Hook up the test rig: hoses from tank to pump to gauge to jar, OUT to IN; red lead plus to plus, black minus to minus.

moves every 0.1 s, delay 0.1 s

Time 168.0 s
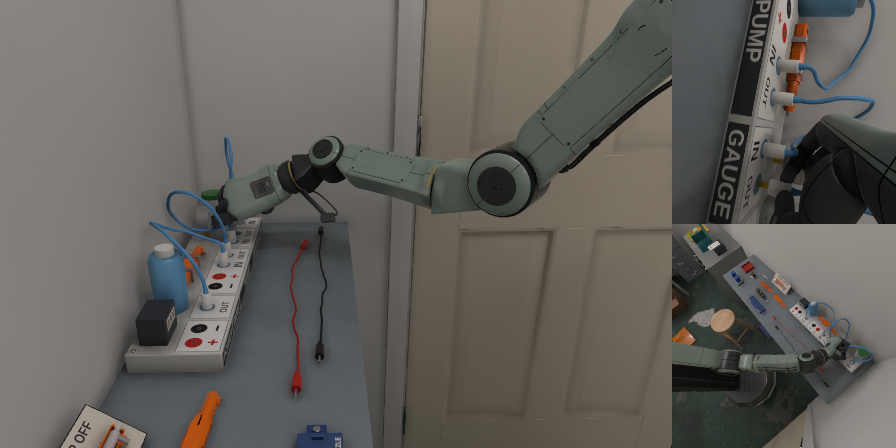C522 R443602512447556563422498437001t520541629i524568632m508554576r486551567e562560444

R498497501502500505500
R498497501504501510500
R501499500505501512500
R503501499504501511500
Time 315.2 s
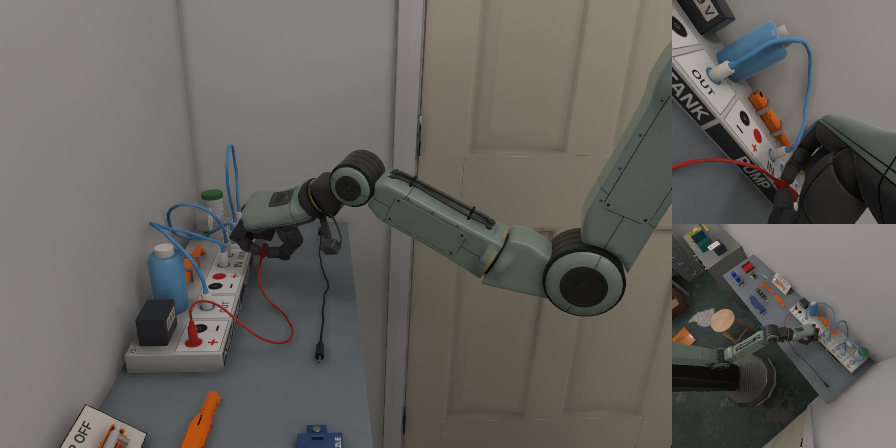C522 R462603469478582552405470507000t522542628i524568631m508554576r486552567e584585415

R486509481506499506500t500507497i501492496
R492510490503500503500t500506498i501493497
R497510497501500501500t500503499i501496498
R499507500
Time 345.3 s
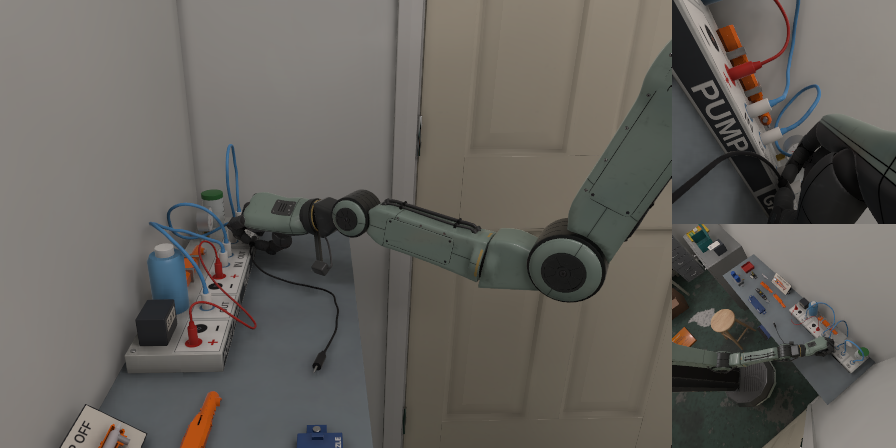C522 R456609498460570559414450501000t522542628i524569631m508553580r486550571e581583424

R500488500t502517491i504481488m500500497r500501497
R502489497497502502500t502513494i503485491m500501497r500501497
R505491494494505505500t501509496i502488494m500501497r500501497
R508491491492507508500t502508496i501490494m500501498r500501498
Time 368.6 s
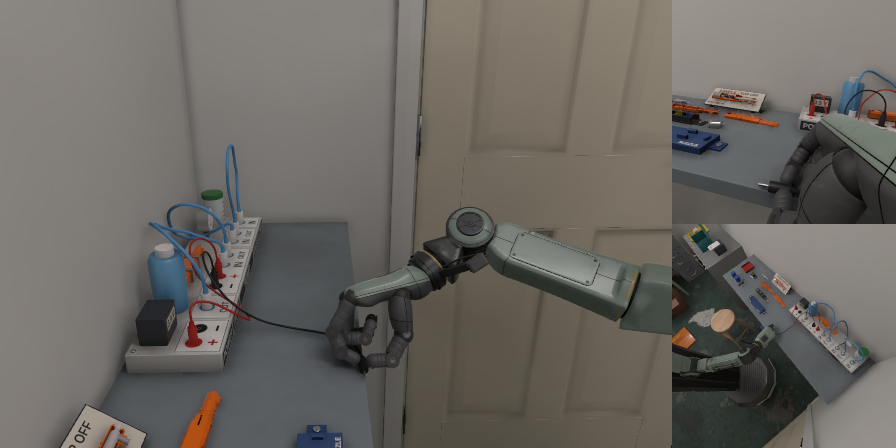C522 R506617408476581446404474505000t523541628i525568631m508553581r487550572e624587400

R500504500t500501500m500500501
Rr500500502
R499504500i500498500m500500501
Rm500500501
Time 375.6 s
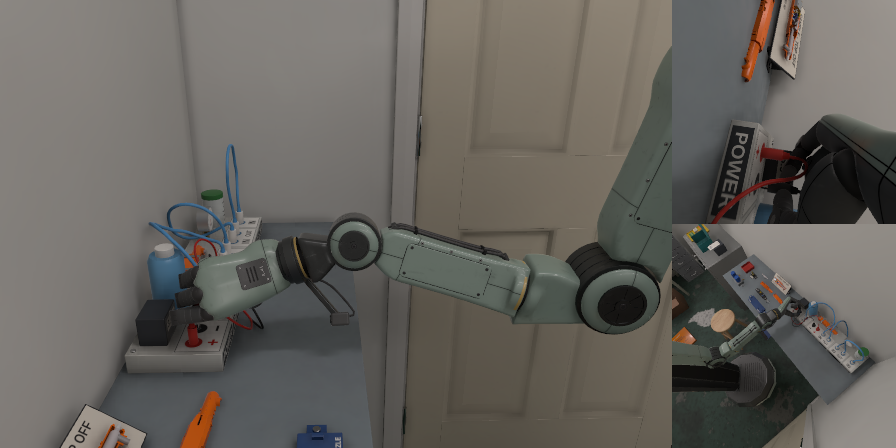C522 R445601422430550551435485425000t522541629i526566631m508554576r486552567e588587409

R500503500
R500503500
hold
hold
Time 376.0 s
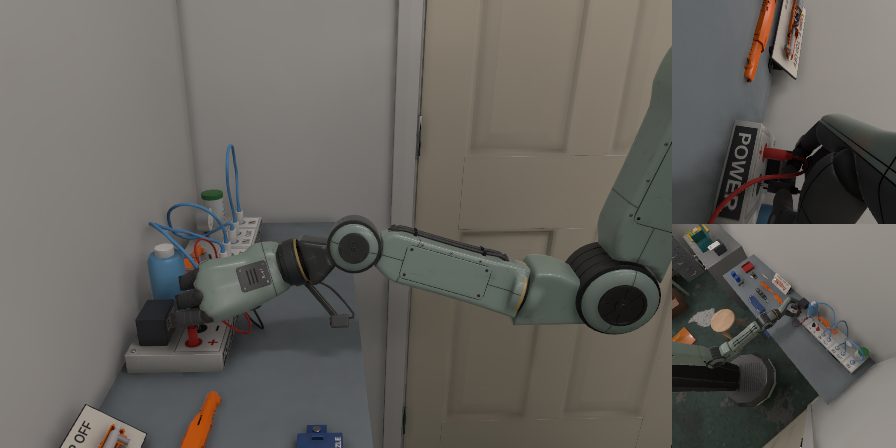C522 R445602422430550551435485425000t522541629i526566631m508554576r486552567e588587409

R500502500
R500503500
R500504500t501511495i501490495
R500504500t501513494i501488494
R500504500t502515493i502487493
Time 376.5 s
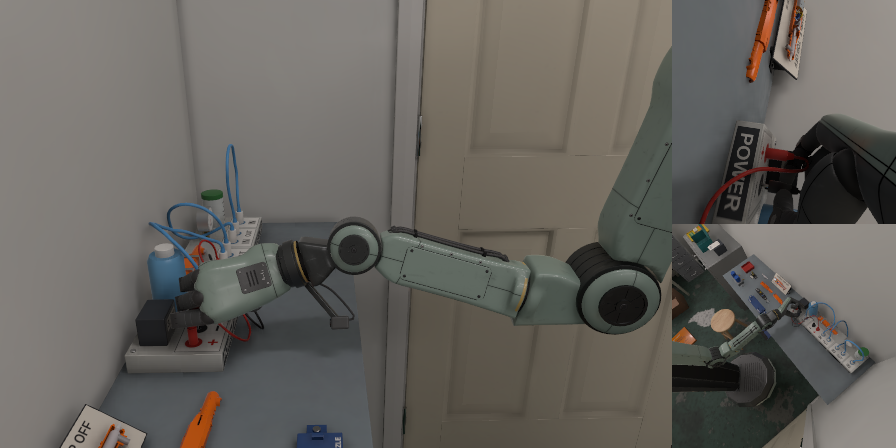C522 R445603422430550551435485425000t521541629i525566631m508554576r486552567e588587409

R500505500t503517492i503485491
R500505500t503518491i503483490
R500504500t503520489i502482488
R500504500
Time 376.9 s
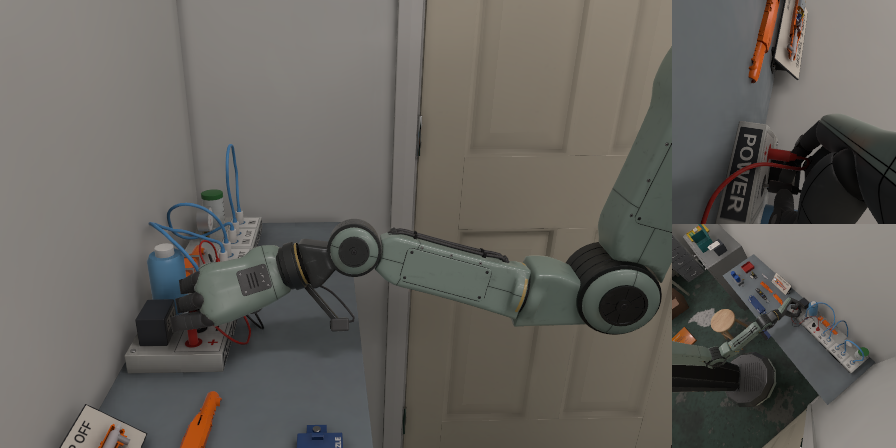C522 R445603422430550551435485425000t521542629i526566630m508554576r486552567e589587409

Ri502482489
hold
hold
R500502500t505523487i504479487
R500501500i503479487
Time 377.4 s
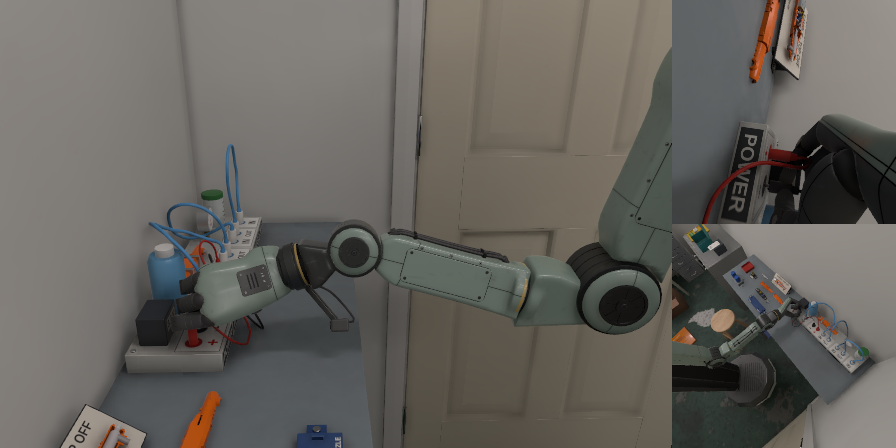C522 R445604422430550551435485425000t521542629i525566630m508554576r486552567e589587409

Rt504517491i503485491m500499503r500499503
Rt502506496i500498497m500498509r500497508
Rt501498499i499507500m500499508r500498507
Rt501497500i499508500m500500505r500498508
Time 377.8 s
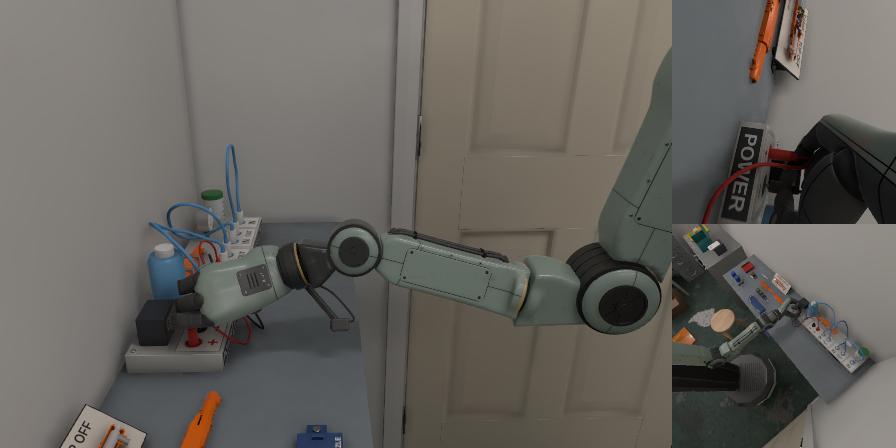C522 R446604422430550551435485425000t521541628i524569630m508552583r486549574e589587410

Rt501497501i499507501m499499507r500499506
Rm499499507
Ri500501500m499501506
R499499500i500499500m500502505
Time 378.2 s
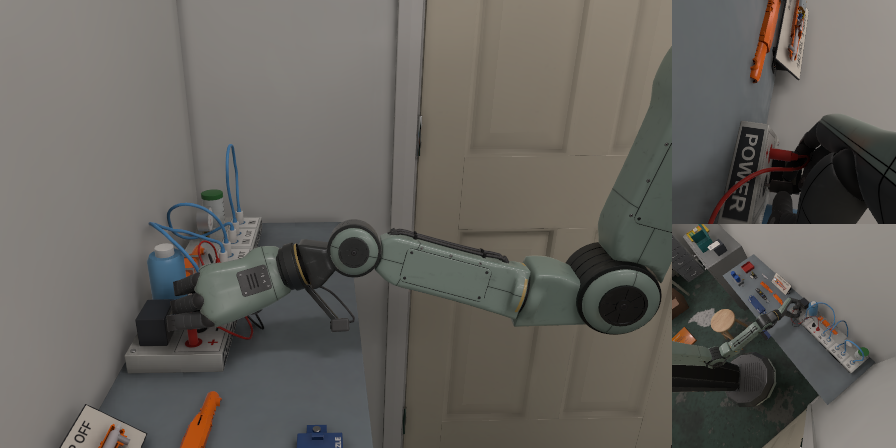C522 R445604422430550551435485425006t522538629i524576631m508552590r486548580e589587409

R499494500503500497500
R498489500507500495500
R498487500508500494500
R498488500507500494500m500500498
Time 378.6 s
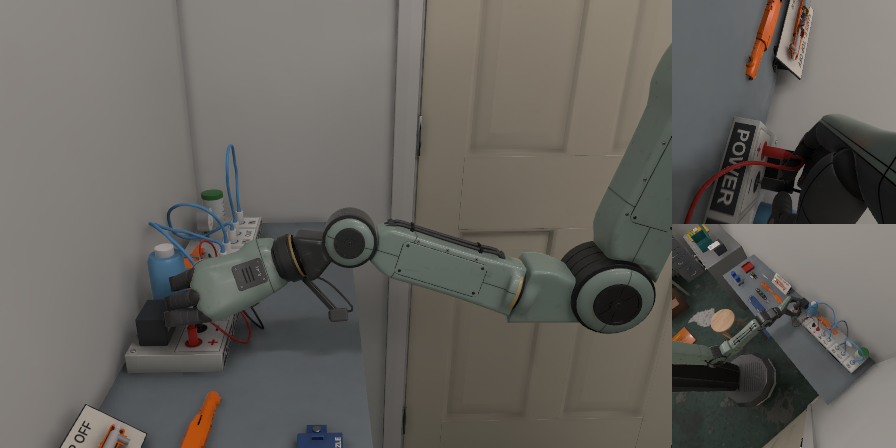C522 R445600422433550555435495424006t522538629i524575631m508553593r486548580e585586409

R499492501504500496500
R500497501m500499497
hold
R500500500t500501500i500498500
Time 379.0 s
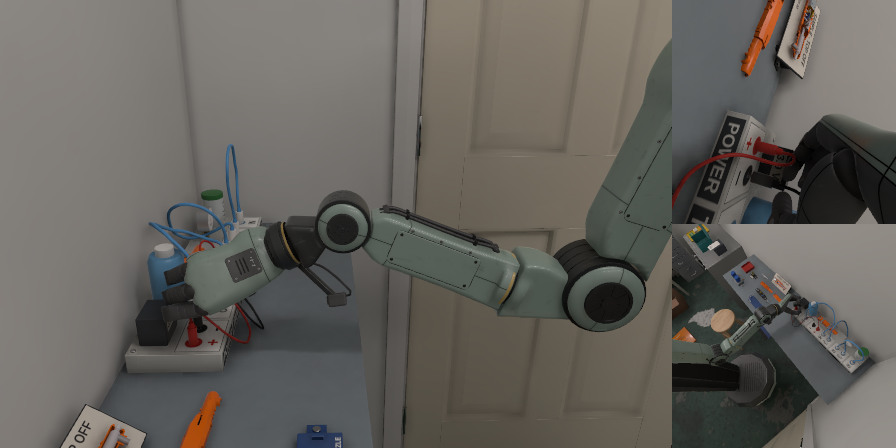C522 R445598422435551556435500424006t522538629i524574631m508552590r486548580e583585409

Rt500505500i501495500
Ri501495500
Rt500504500i501495500
Rt500503500i500495500
Rt500503500i500495500
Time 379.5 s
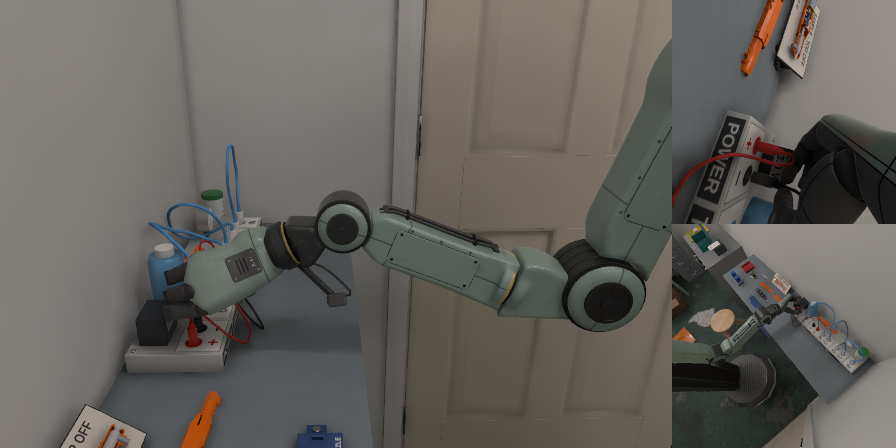C522 R445598422435551556435500424000t522543629i525568631m508552590r486548580e583585409

Rt500504500i500495500
Rt500504499i501495499
Rt500505499i501495498
Rt500505499i500499499
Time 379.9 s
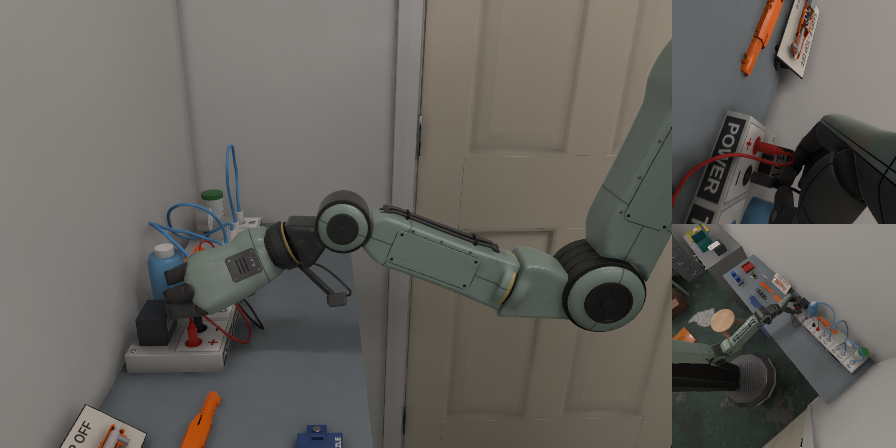C522 R445598422435551556435500424000t522546630i525564632m508552590r486548580e583585409

Rt501507496i501493496m500501498r500500498
Rt501511493i502488493m500499496r500500496
Rm500500496
R500502500t501510494m500500496r500500496
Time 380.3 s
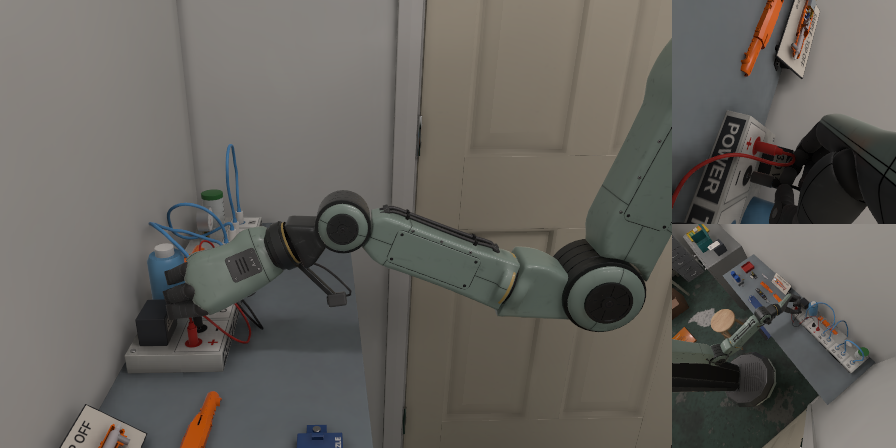C522 R445598422435551556435500424000t523548629i525563630m508552587r486548577e583585409

R500504500m500500496r500500497
R500507500t501511494i502489494m500500496r500500497
R500510500t502513492i503487492m500500496r500501497
R500513500t502515491i503485491m500500496r500501497
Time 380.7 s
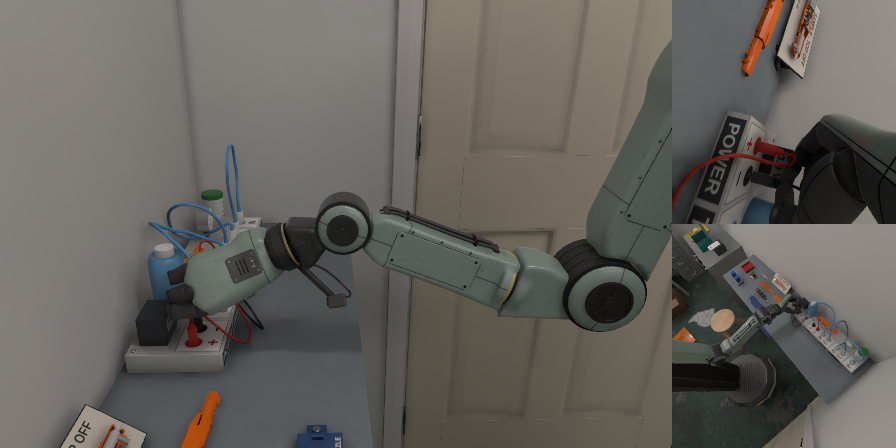C522 R445598422434550556435499424000t523548628i527563630m508552582r487548573e583585409

R501515500t502517489i502483489m500500496r500501497
R501515500t503519489i504481488r500501497
R501513500t504522487i505479486m500501498
R501515500m500501498r500501498
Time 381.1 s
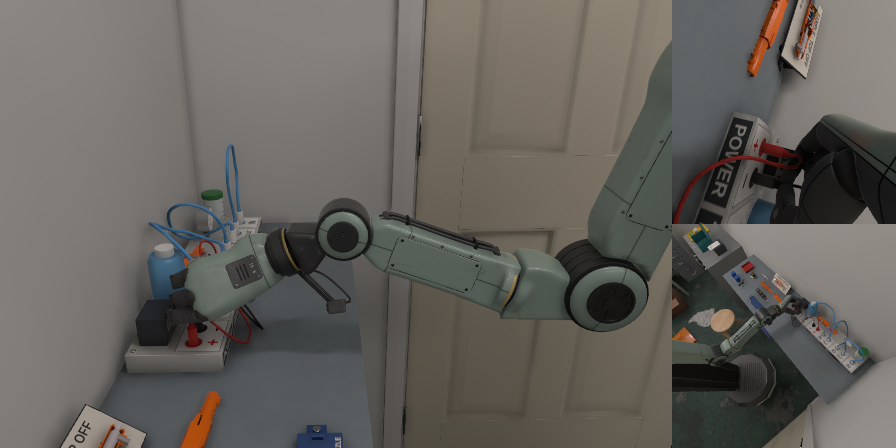C522 R445600422434550556435499424000t522548628i525563630m508552578r486550569e584585409

R500516500m500502498r500502498
hold
hold
R501508500
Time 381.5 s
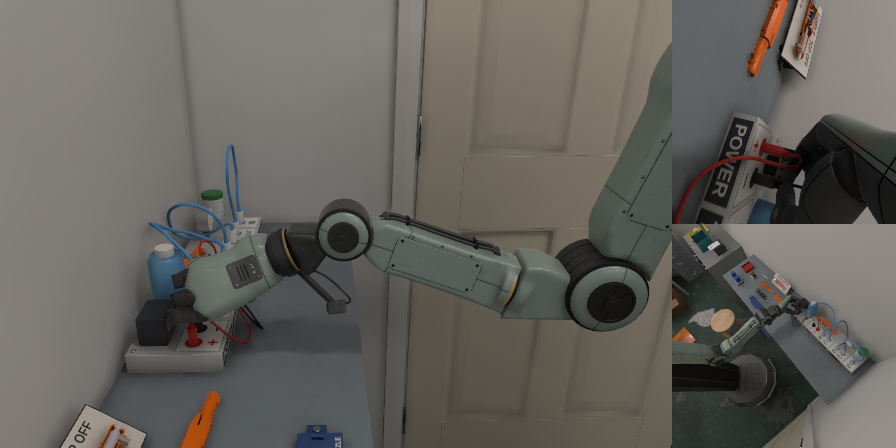C522 R445600422434550556435499424000t522548628i525563630m508554575r486552567e584585409

R501500500
R500498500
R500497500t504521487i505480486
Rt503514491i503487491m500500502r500498503
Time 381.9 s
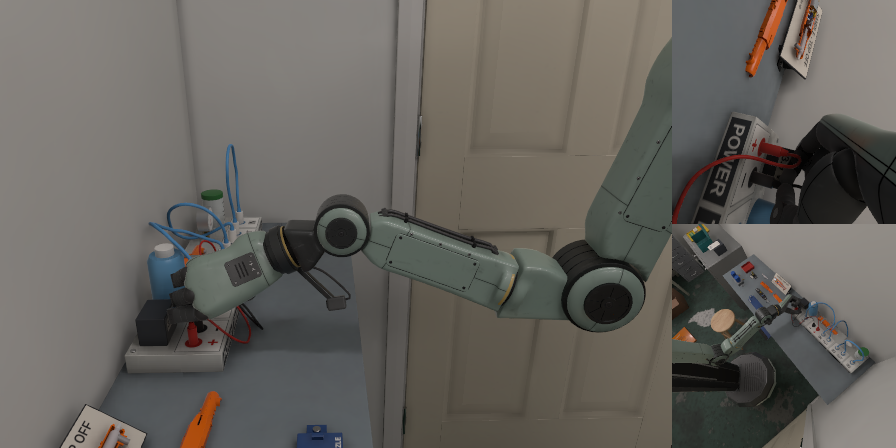C522 R445600422435551556435500424000t522548628i525562630m508554575r486552567e583586409

Rt501501497i500501497m500498508r500498506
R500499499t500492500i498511500m500497510r500497510
Rt500490501i498513501m500499510r500500508
Rt499490502i498512502r500499506
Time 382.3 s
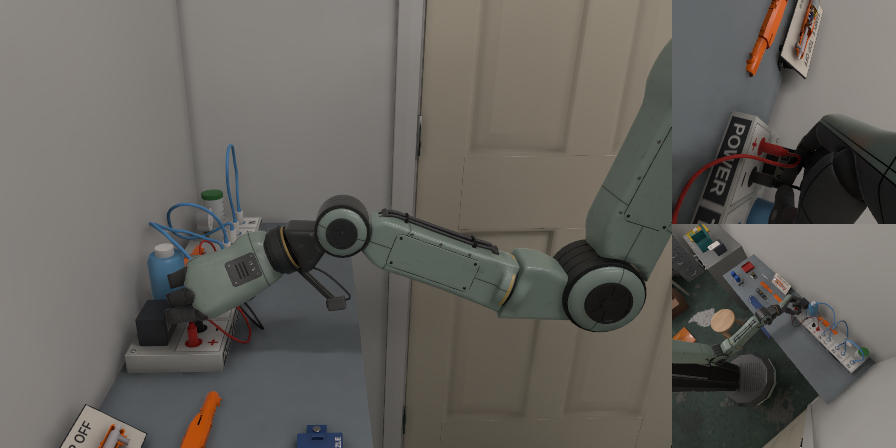C522 R445599422435550556435500424001t522541628i524572630m508552586r487549576e584585409

Rt500495501i500504501m500500503r500499503
R500500500t500499500m500500502r500499502
R501495499t500501500i500499500
R504489497
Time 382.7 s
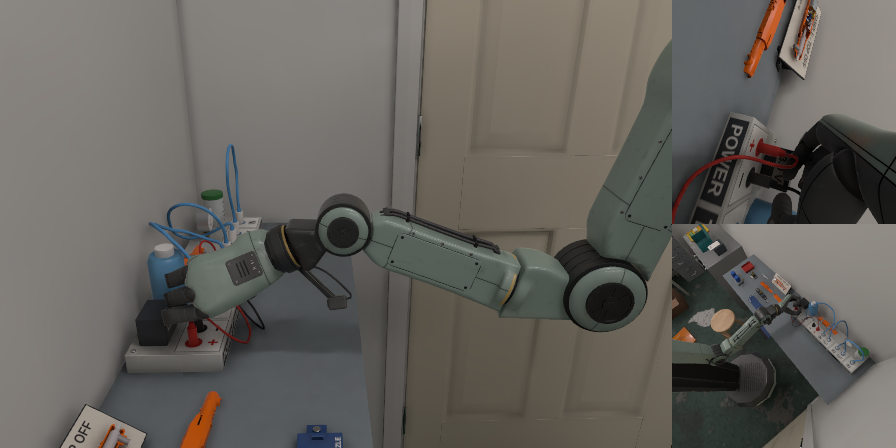C522 R445598422435551556435500424007t522537629i524575631m508552589r487548580e584585409

R508483493t500501500
R512478490
R519475486
R525474483499500499500t500498500i500503500
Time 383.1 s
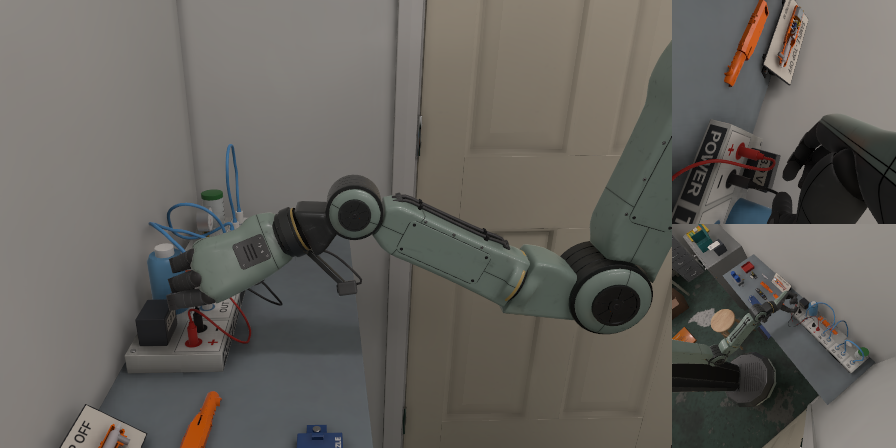C522 R451589417434551556435500424006t522538629i524575630m508552589r487548580e586586408

R532471486497500496500t500494500i499506500
R536469491495500494500t500491500i499509500
R538467495494500492500t500489500i499510500
R539467497494500491500t499489502i498510502
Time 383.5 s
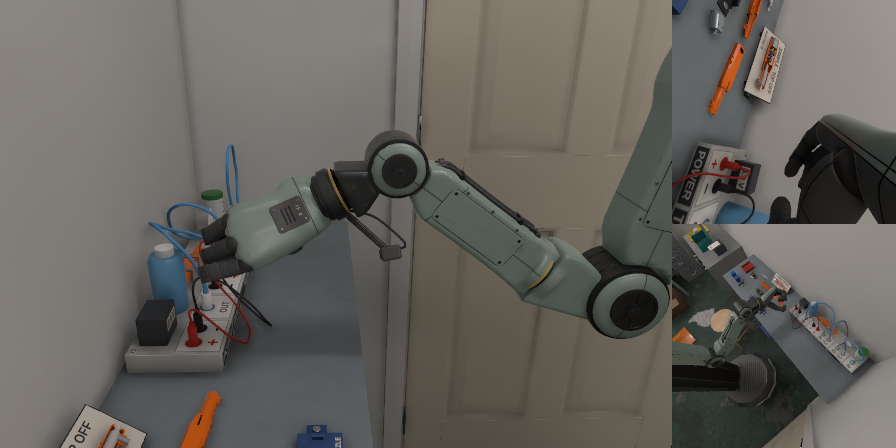C522 R466576412438559552435500424020t522529629i523584631m508552589r487548580e590587408

R533472498494501493500t499491505i498509505
R525479498495501494500
R514488499
Rt499499501
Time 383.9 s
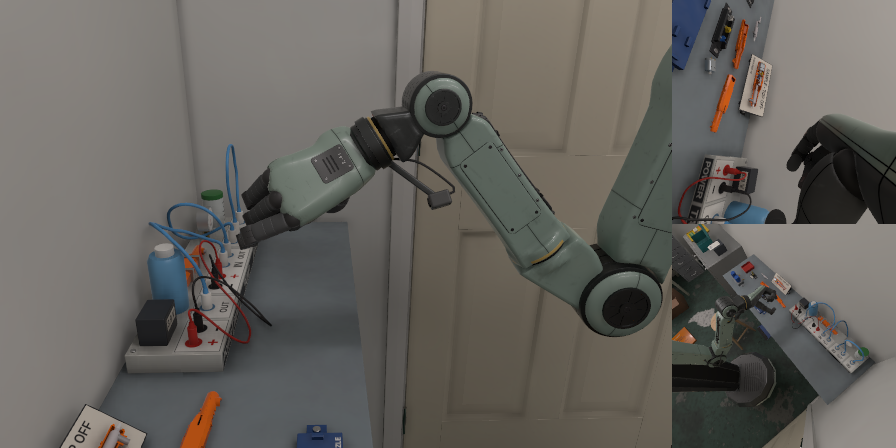C522 R478567411443567548435500424033t521520633i521593635m508552589r487548580e587586408

hold
hold
hold
hold
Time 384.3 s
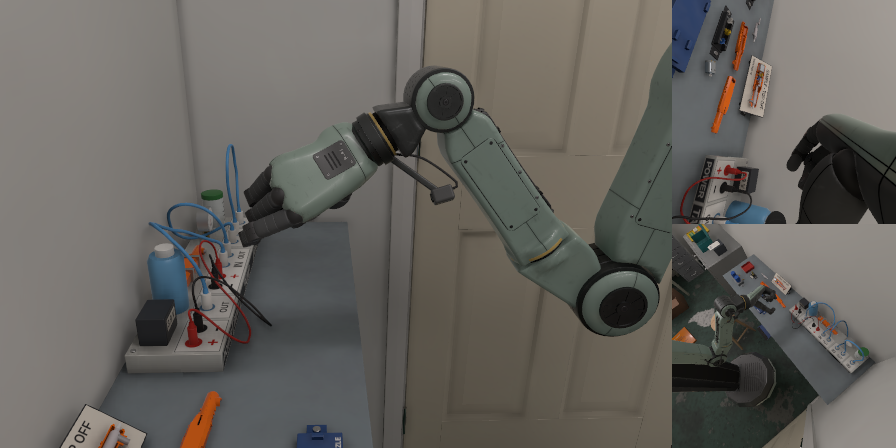C522 R478567411444567548435500424034t520520634i521593635m508552589r487548580e587586408

hold
hold
hold
hold
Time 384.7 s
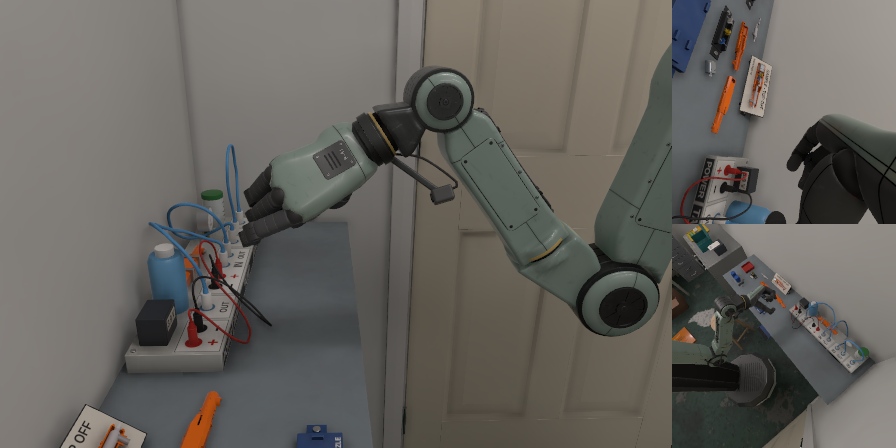C522 R478567411444567548435500424034t520520634i521593635m508552589r487548580e587586408

hold
hold
hold
hold
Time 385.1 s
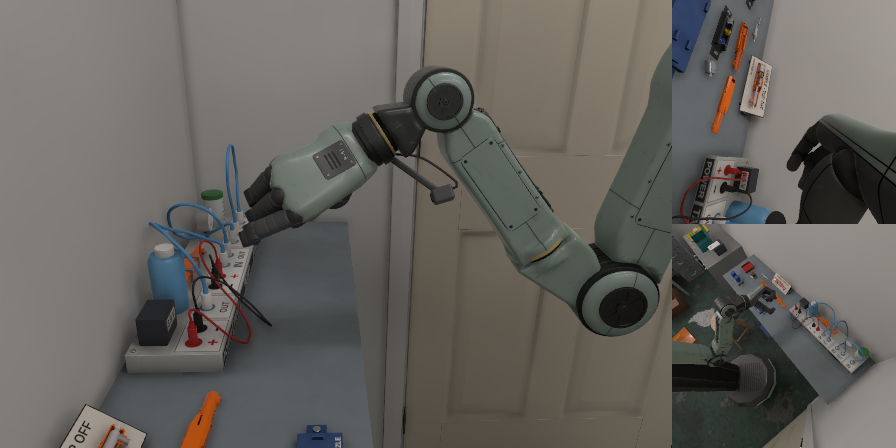C522 R478567411444567548435500424034t520520634i521593635m508552589r487548580e587586408

done
